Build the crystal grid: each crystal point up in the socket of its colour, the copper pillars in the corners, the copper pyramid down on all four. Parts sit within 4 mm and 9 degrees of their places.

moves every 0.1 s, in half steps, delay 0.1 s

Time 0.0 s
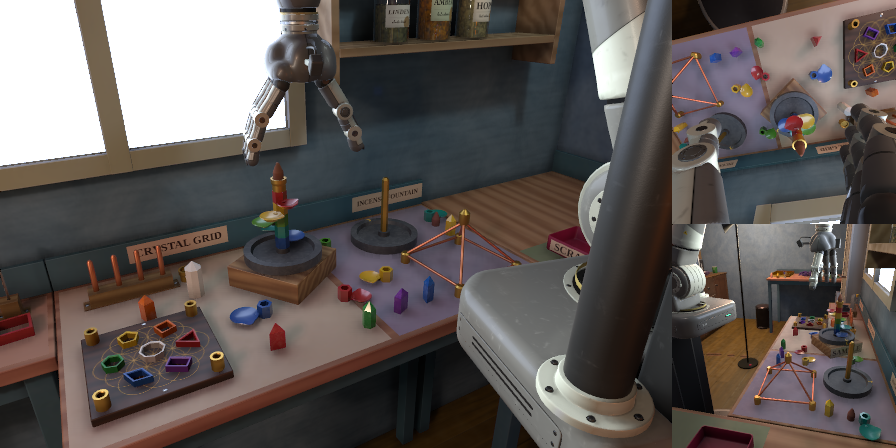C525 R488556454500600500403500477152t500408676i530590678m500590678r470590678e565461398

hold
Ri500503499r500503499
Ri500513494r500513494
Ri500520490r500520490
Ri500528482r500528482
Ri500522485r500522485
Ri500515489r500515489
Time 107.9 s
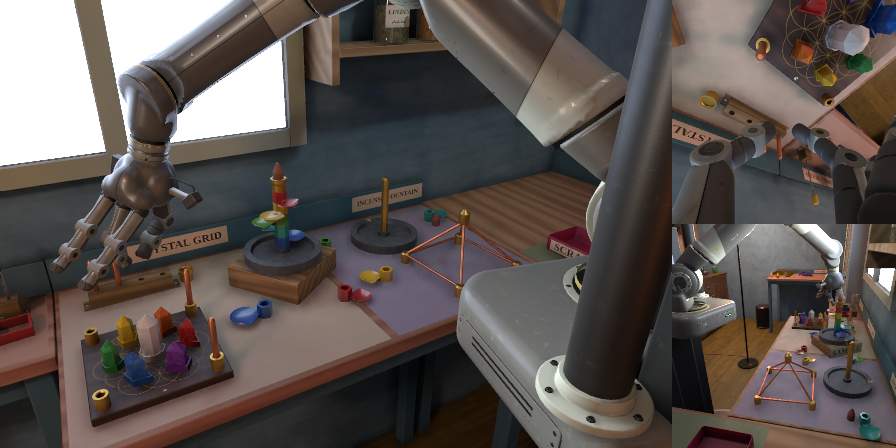C525 R414597439471596502458489410019t500478675i530625657m500520678r470622660e521491411

R434502562503500505500
R454514545
R472522524
R488514508
hold
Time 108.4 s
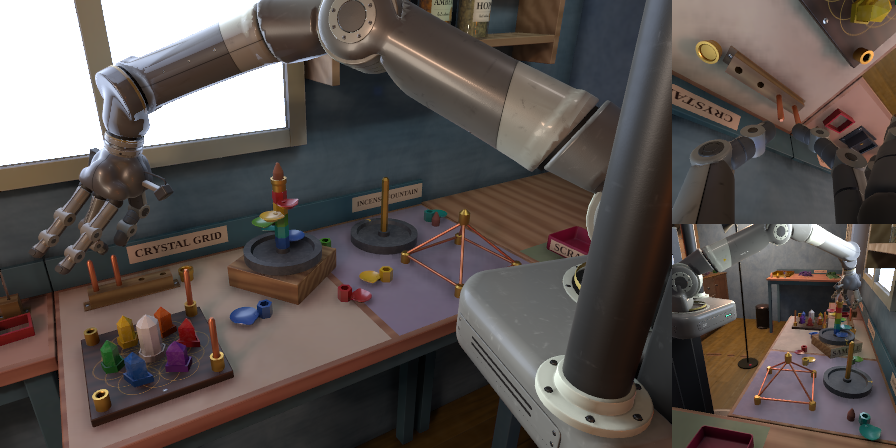C525 R399599453469595503459490410019t500478675i530625657m500520678r470622660e511510416

hold
hold
R500518500502500501500
R500534500
R502540501
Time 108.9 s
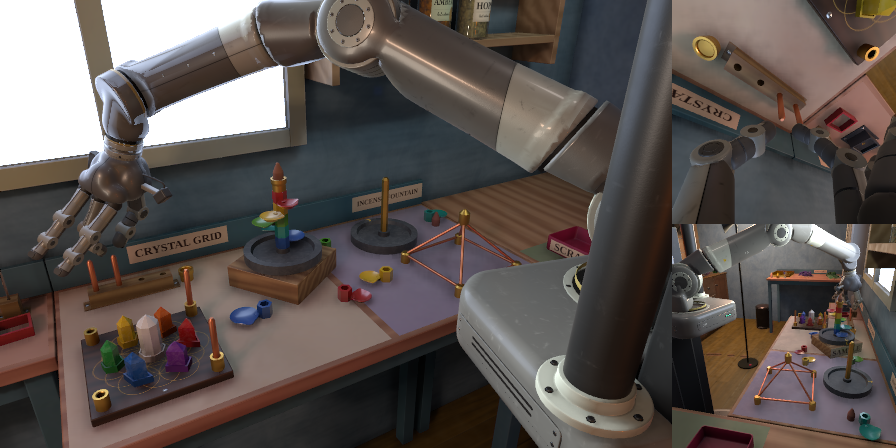C525 R399601453468595504458490410019t500478675i530625657m500520678r470622660e510510416

R502536501
R500522500
hold
hold
hold
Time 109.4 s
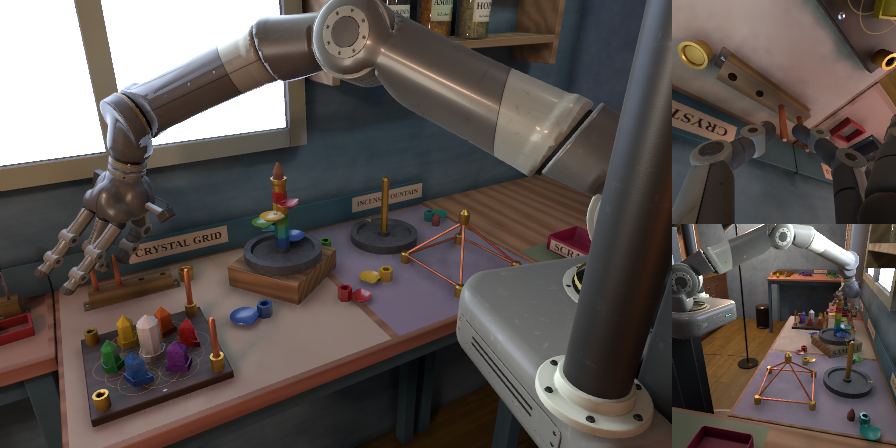C525 R399608453468595505459490410019t500478675i530625657m500520678r470622660e509513417

R503502500t500503500m500496500r500503497
Rt500504500
Rm500495500
Rt500504500m500495500
R500500500t500504500m500495500
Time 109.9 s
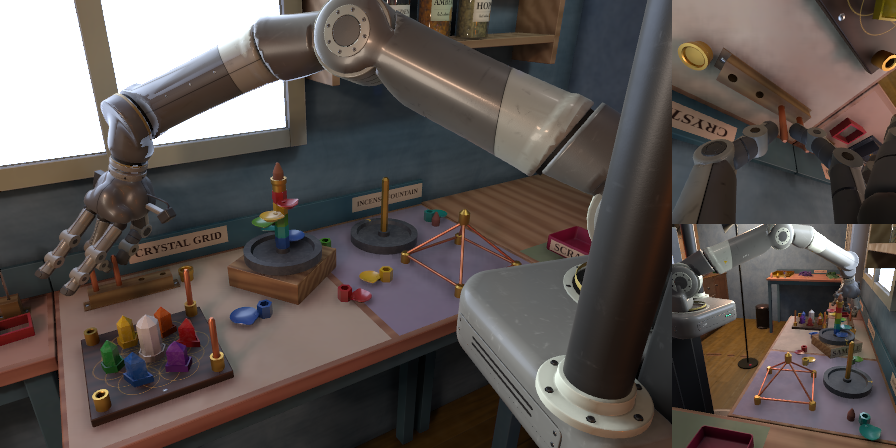C525 R399609453468595505459490410012t500481675i530625657m500516678r470621661e509513417

Rt500504500m500495500
Rt500501500m500499500
Rt500506498i500498501m500488495r500502498
Rt500514493i500495504m500476487r500499501
Rt500521489i500492506m500467481r500495504
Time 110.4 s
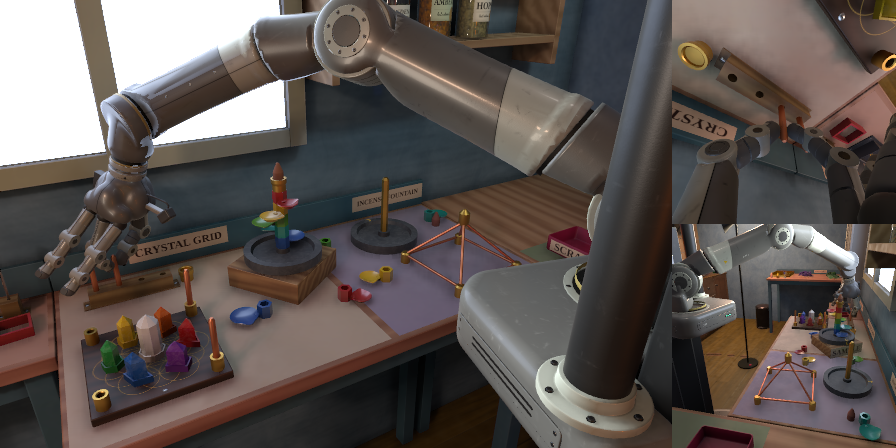C525 R399609453468595505459490410005t500484676i530623659m500512678r470620661e509513417

R500494500i500492506m500469483r500493505
R500486500i500492506m500469483r500492506
R501470498t500520491i500492505r500492506
R503456497499502502500i500492505r500492505
R502442491i500492505r500495503
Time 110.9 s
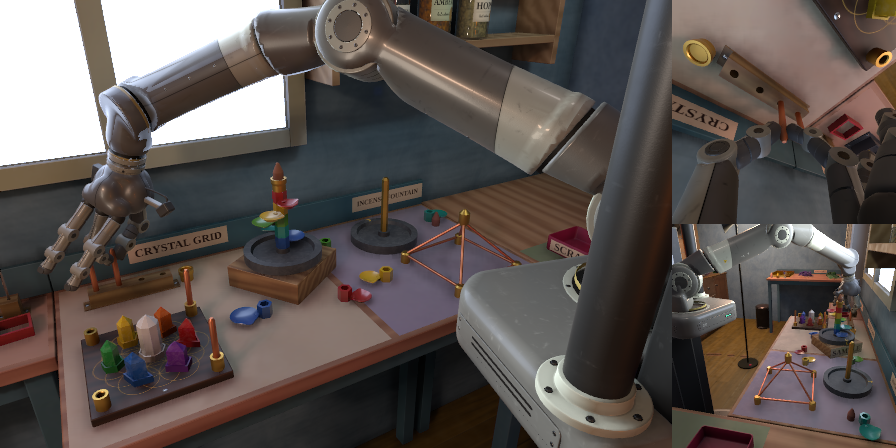C525 R399606453468595505459490409003t500485675i530613666m500511677r470612668e510512417

R502434479500504500500i500492505r500498501
R503436453500506500500i500492505r500496502
R506446431500510500500i500492504r500495503
R509462416501510498500i500492504
R510480408500510497500i500493503r500496502
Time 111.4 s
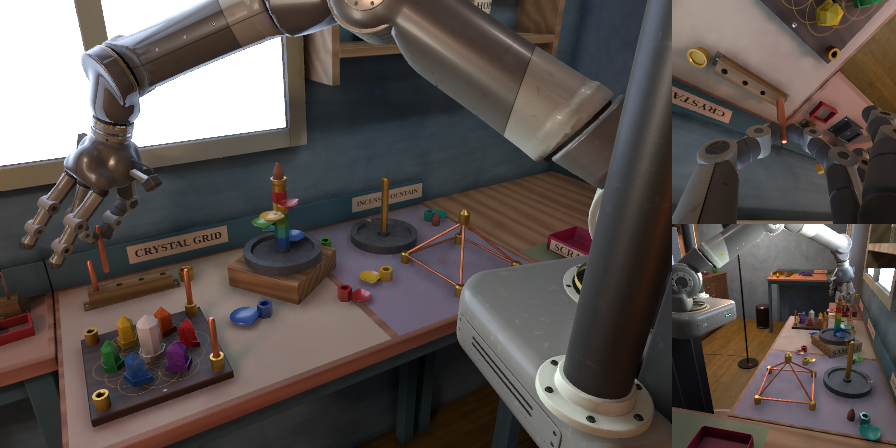C525 R400589441467594507453490412003t500485675i530600674m500511677r470603673e514500410

R506496406498510499500e504460443
R508510410500510500500e500470445
R508528423500510500500r500498501e495484456
R505542444500508500500
R502542470
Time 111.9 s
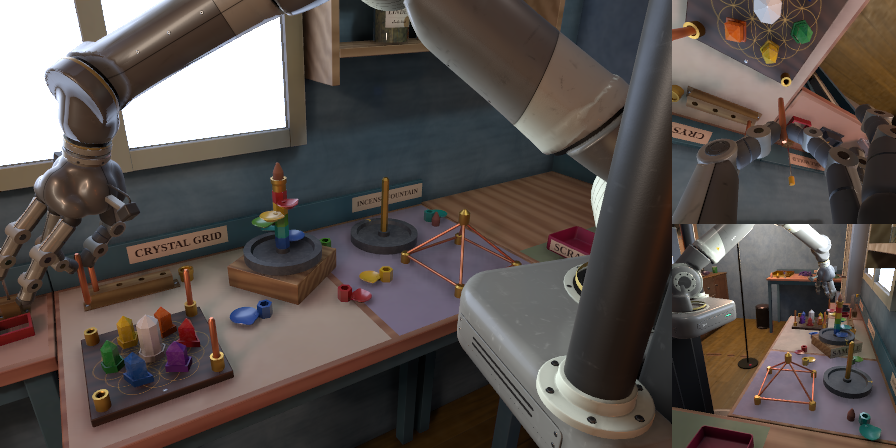C525 R402592418468594510445490417003t500485675i530595676m500511677r470599675e514490396

R502534486498502499500
R502516494
hold
hold
hold
R497510500501500498500
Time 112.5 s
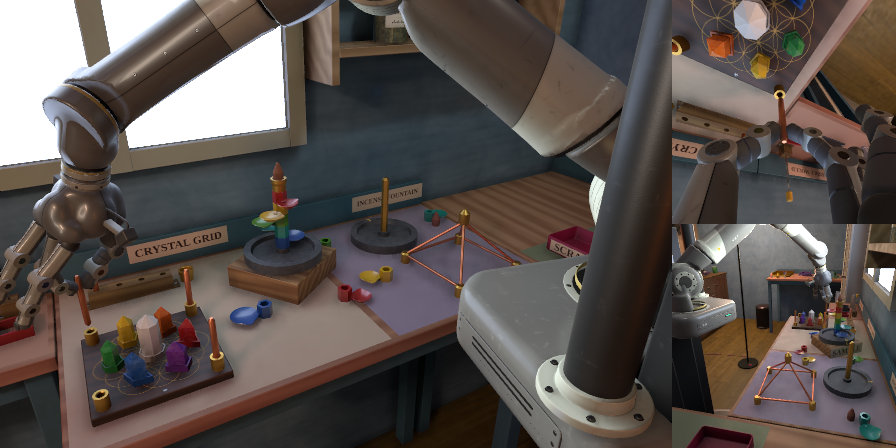C525 R402598415469595510443490418003t500485675i530595676m500511677r470598675e513491394

R497520500503500497500
R498526499
R502524501
R503524503
R502524501
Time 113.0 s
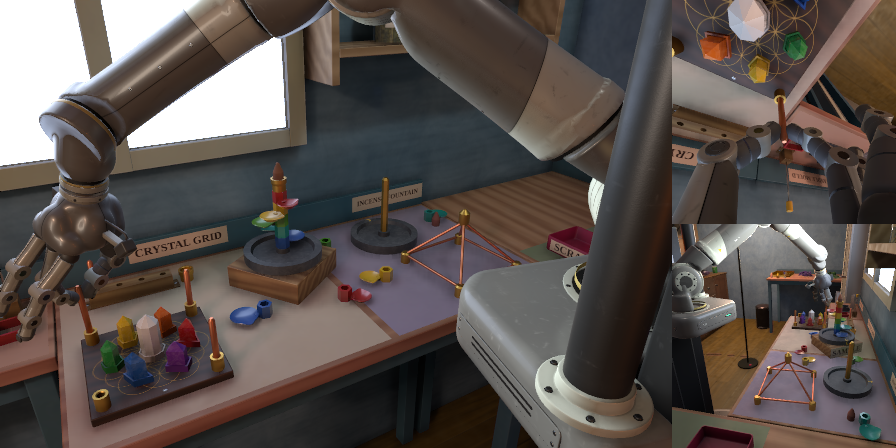C525 R402602415470595511443491418003t500485675i530594676m500511677r470598675e510494394

R500528500
R503528500
R503524500
R504526501
R502526501
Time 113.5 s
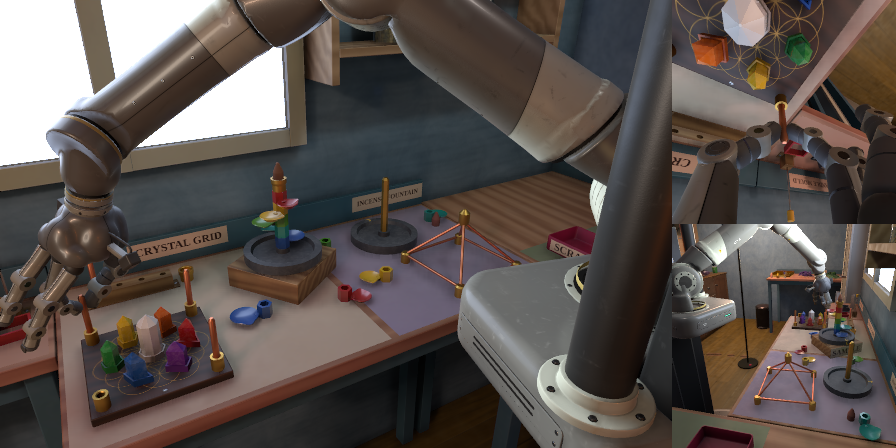C525 R402607415469595511443491418003t500485674i530594676m500512677r470598675e509496394

hold
R503510500
hold
Rt500515493m500476488r500499500
R502506501t500505498m500491497
R502502501t500499500m500501500r500501500
R500502500t500498500m500502500r500501500
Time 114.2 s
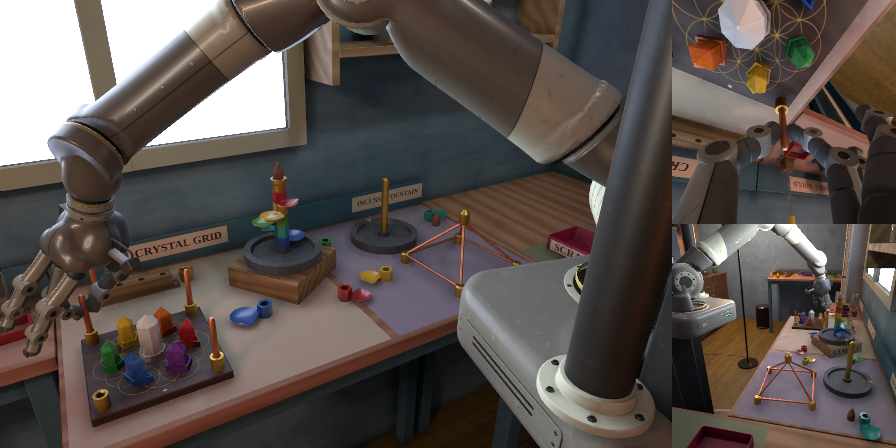C525 R402609415470595511443491418004t500485675i530594676m500512677r470597675e509496394

R500502500t500497500m500503500
Rt500496500m500503500
Rt500496500i500502499m500504500r500501499
Ri500509496r500507496
R500496500t500498501i500516492m500503500r500515491
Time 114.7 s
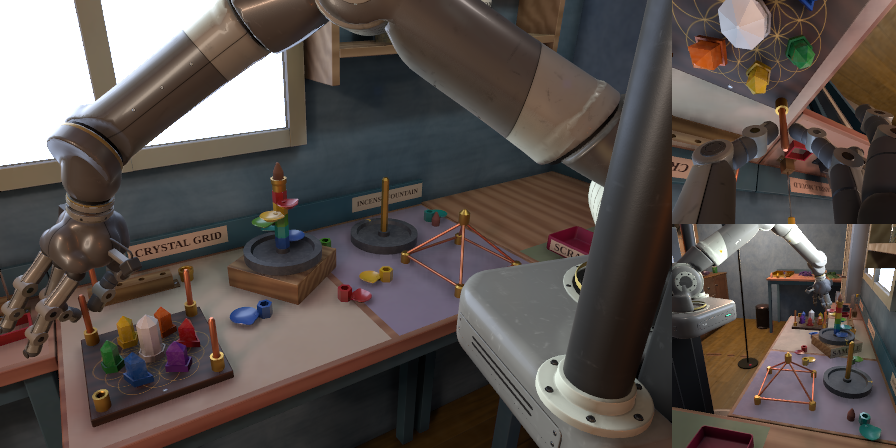C525 R402609415470595511443491418014t500480675i530595676m500517678r470599675e509497394

R500480500t500498501i500517490m500502500r500516490
R500462503500502500500i500516489m500502500r500515490
R494442519500504500500i500514489r500512491
R486430541500508500500t500499500i500510493r500509492
R478438563500510500500i500506496r500506495
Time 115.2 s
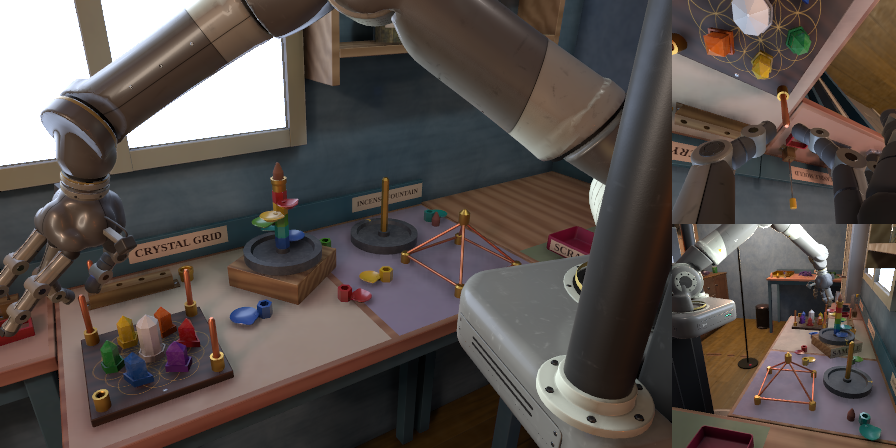C525 R401599418470595511441491419018t500478676i530618662m500520678r470620661e510494394

R472454579499512502500i500504497r500503497
R466474589499512502500i500502498r500505496
R465492594500512500500
R471518580502510501500r500503497
R477538564500508503500r500501499
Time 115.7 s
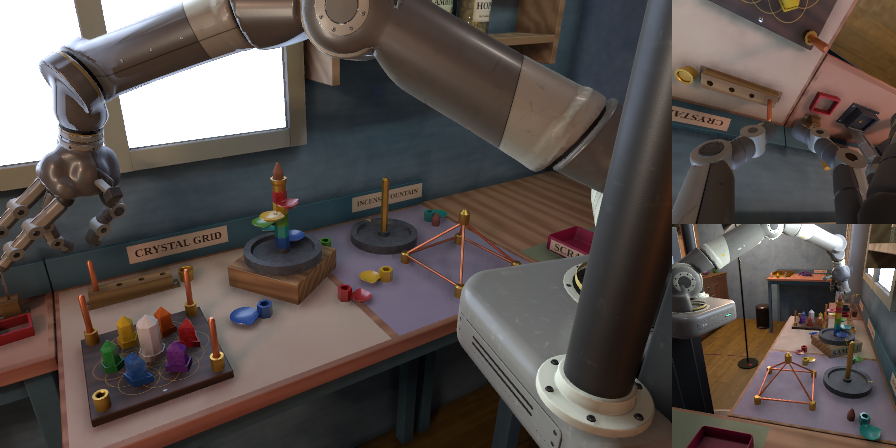C525 R393591441471595514433491426019t500478676i530624657m500520678r470624657e506504401

R486542541500506503500
R492536519502504501500
R496520505502502501500
hold
hold
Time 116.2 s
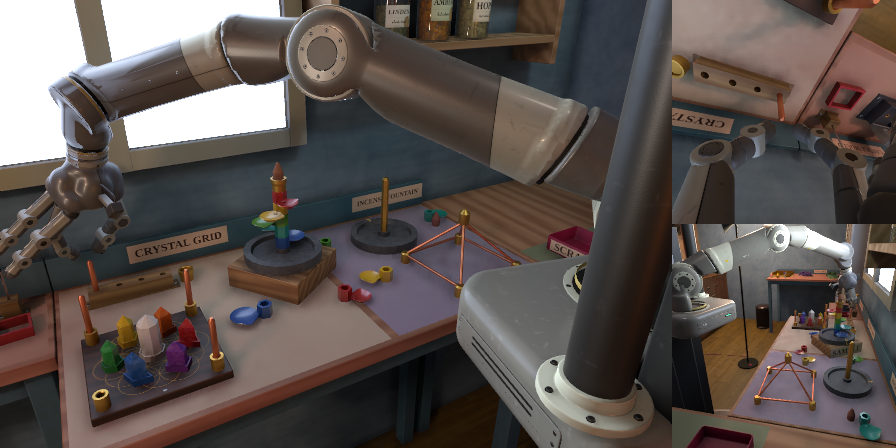C525 R390600448471595515430490429019t500478676i530624657m500520678r470625657e502516405

hold
R500516500
R500534500
R500542500
R500536500
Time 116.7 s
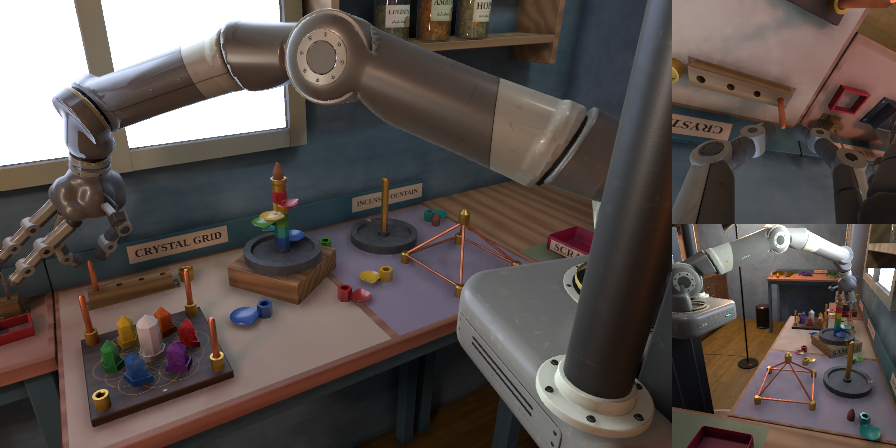C525 R390604448471595515430490429019t500478676i530624657m500520678r470625657e501517406

R503522500
hold
R500498500
hold
Rt500503500m500497500
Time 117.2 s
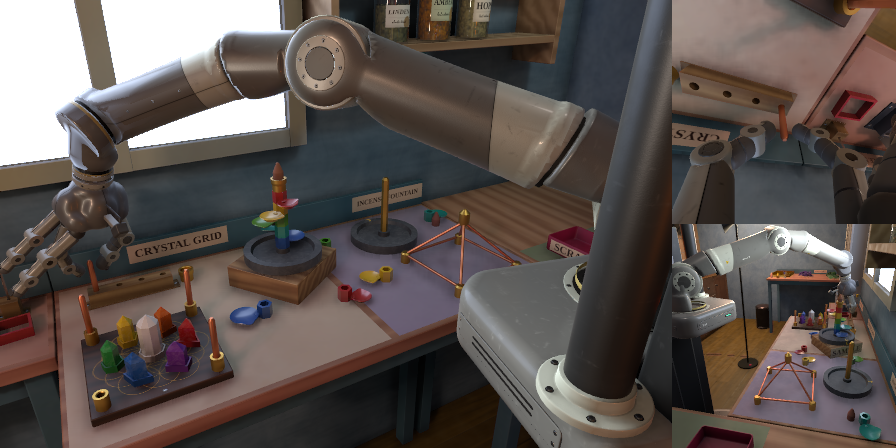C525 R390608448471594515430490429019t500478676i530624657m500520678r470625657e501519406

R500502500t500504500m500496500
R500502500
Rt500504500m500496500
Rt500504500m500496500
Rt500504500m500496500
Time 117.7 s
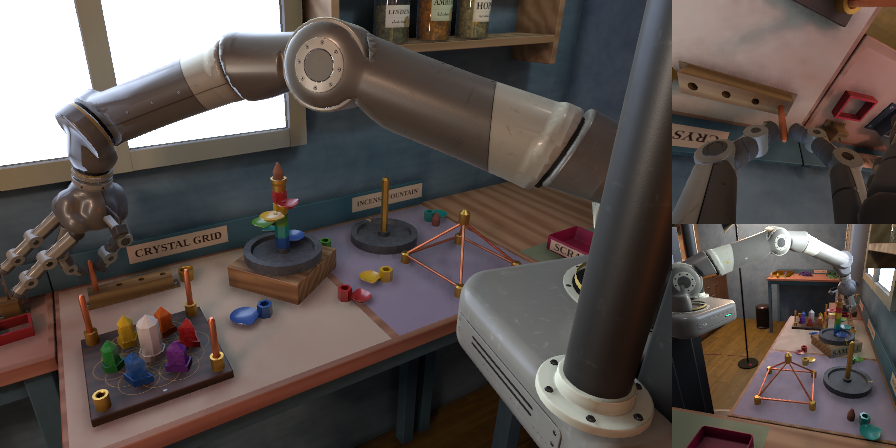C525 R390609448471594515430490429011t500482675i530624657m500516678r470625657e501520406

Rt500504500m500496500
Rt500503499m500495498r500499501
Rt500511495i500495504m500482492r500495504
R500500500t500518491i500493506m500471484r500493506
Rt500520490i500492506m500469483r500493506
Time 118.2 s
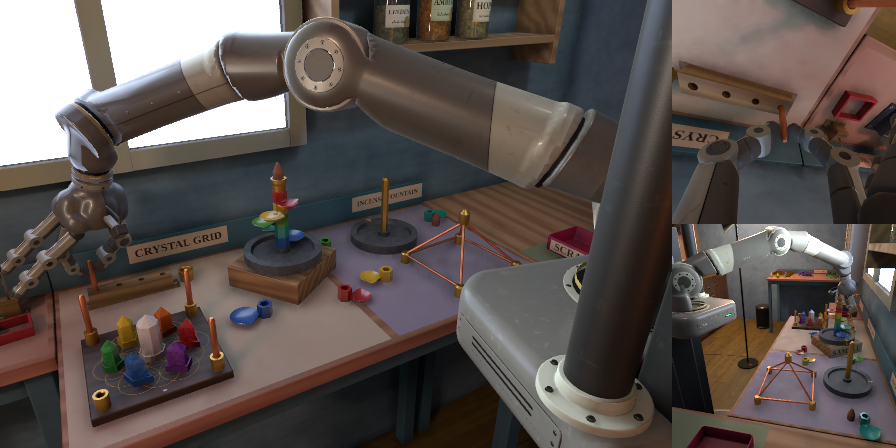C525 R390609448471594515430490429005t500485675i530622659m500513677r470622659e501520406

R500494500t500521490i500492506m500469483r500492506
R500486500i500492506r500492506
R500466500i500492505r500492506
R503448497i500492505r500492505
R510438488i500492505r500492505
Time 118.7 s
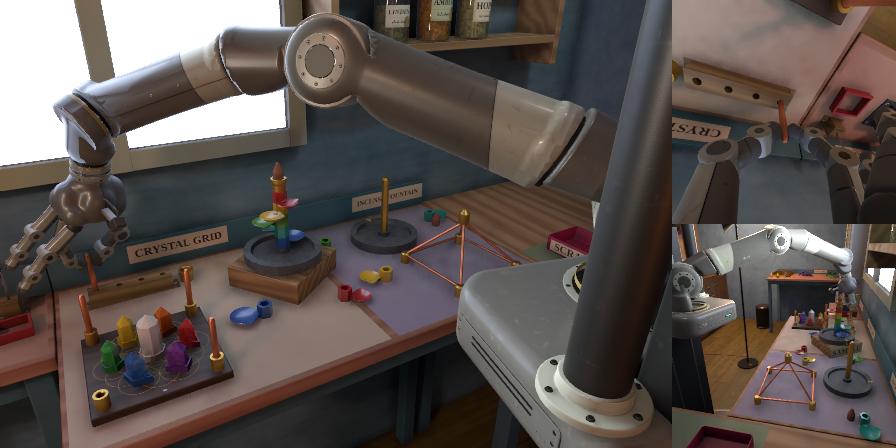C525 R390604448471594515430490429003t500486675i530610668m500512677r470611668e501518406

R523440473i500492505r500493504
R540450450i500492504r500492504
R552462429i500492504
R558474416i500493504r500494503
R558480410i500495503r500494503
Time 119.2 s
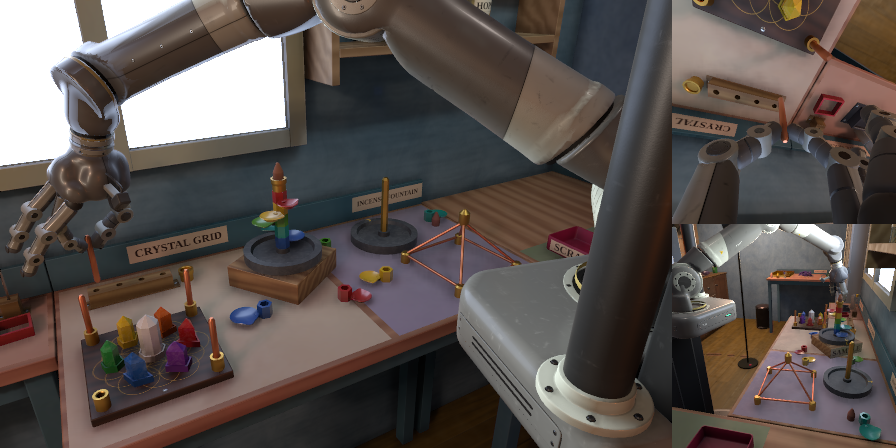C525 R399591436470594515430490429003t500486675i530599674m500512677r470600674e509499400

R556486406
R552492402
R547498401
R541504399
R535510396e515474445
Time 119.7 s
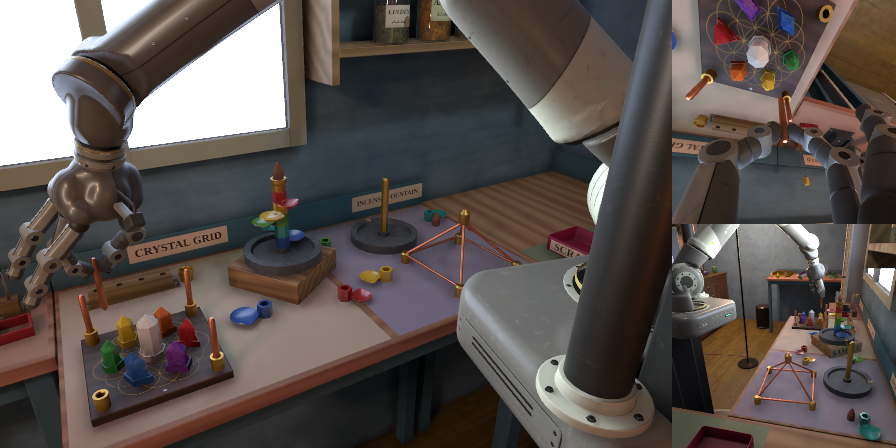C525 R413588409470594516430490429003t500486675i530595676m500512677r470595676e521481388

R530516397
R523524402
R517530412
R512530437
R508528462500500497500
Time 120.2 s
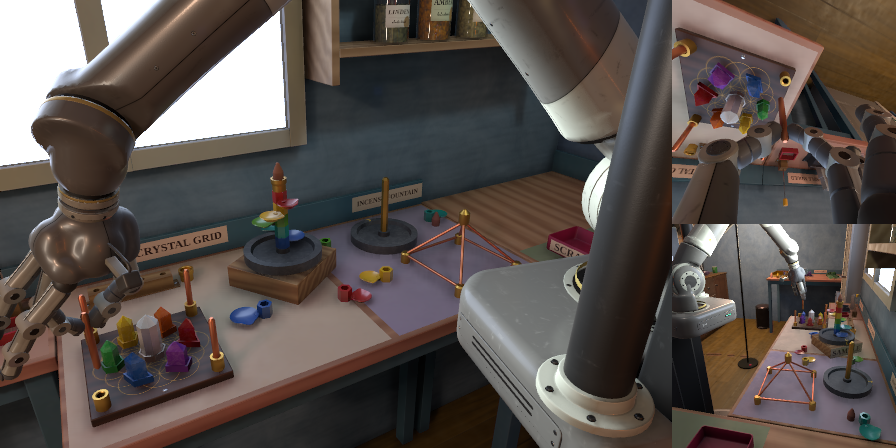C525 R419595383471594515430490429003t500486675i530595676m500512677r470595676e523476374

R503518484
R501506496
R501498498499500502500
hold
hold
